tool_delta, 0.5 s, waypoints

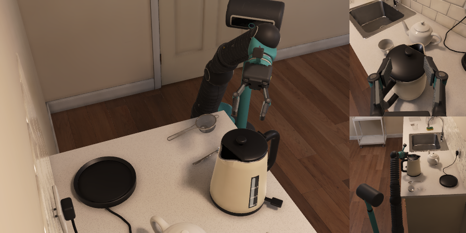R 183 652 782, -27 43 -86, -95 0 30, 58. Camera 1824, -1 65 76, 100 1 0

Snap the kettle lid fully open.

R493502567500501500488
